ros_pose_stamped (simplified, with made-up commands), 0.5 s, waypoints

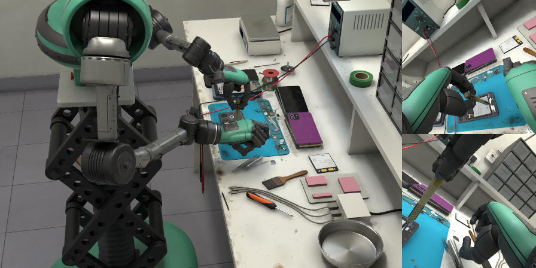R 398 -94 815, 62 1 -79, 79 2 62, 16, tips 17 25 106, 17 68 107, 6 44 74, -10 41 66, -21 39 60. L 350 8 891, 5 4 -100, -96 -27 -6, 4, tips 15 -38 124, 24 -57 125, 6 -58 125, -10 -43 56, -22 -42 51. Base. Camera 75 -1509 1888, 9 81 -58, 99 -12 -1
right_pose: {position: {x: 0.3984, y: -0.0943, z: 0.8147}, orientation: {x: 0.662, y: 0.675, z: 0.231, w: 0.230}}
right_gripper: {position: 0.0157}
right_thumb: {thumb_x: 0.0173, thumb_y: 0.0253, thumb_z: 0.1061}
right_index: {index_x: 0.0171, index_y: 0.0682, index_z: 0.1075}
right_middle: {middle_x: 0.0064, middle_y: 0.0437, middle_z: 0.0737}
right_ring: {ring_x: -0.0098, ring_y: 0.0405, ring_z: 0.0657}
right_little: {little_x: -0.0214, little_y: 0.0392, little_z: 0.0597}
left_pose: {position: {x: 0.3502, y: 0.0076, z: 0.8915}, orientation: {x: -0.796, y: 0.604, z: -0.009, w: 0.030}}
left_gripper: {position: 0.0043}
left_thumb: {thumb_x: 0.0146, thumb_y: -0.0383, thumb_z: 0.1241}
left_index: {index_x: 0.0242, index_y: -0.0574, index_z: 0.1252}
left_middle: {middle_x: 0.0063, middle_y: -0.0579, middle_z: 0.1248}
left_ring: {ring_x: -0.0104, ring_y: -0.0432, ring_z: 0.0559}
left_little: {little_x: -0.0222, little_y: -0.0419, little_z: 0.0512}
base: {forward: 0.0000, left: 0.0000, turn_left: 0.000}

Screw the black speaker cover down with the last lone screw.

right_thumb: {thumb_x: 0.0174, thumb_y: 0.0248, thumb_z: 0.1067}
right_index: {index_x: 0.0173, index_y: 0.0683, index_z: 0.1079}
right_middle: {middle_x: 0.0064, middle_y: 0.0437, middle_z: 0.0738}
right_ring: {ring_x: -0.0098, ring_y: 0.0406, ring_z: 0.0659}
right_little: {little_x: -0.0213, little_y: 0.0394, little_z: 0.0595}
left_pose: {position: {x: 0.3503, y: 0.0076, z: 0.8902}, orientation: {x: -0.796, y: 0.604, z: -0.009, w: 0.030}}
left_gripper: {position: 0.0000}
left_thumb: {thumb_x: 0.0155, thumb_y: -0.0448, thumb_z: 0.1222}
left_index: {index_x: 0.0227, index_y: -0.0533, index_z: 0.1234}
left_middle: {middle_x: 0.0065, middle_y: -0.0547, middle_z: 0.1235}
left_ring: {ring_x: -0.0105, ring_y: -0.0433, ring_z: 0.0555}
left_little: {little_x: -0.0218, little_y: -0.0419, little_z: 0.0514}
base: {forward: -0.0002, left: 0.0000, turn_left: 0.000}
